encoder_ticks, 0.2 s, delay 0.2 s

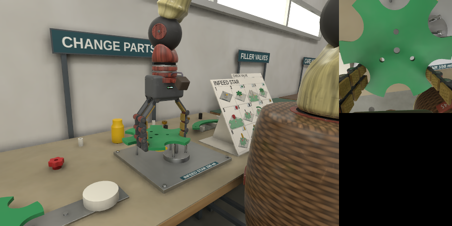R joints -8 7 38 117 2 19 37, 415 57 934, -1 1 -100, -51 -86 0, 116. Torso joints 307. Base. Camera 182 525 1140, 41 -88 -23, -90 -43 2
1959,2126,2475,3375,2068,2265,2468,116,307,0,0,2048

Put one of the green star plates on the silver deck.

2103,2104,2485,3413,2029,2246,2301,108,307,0,0,2048
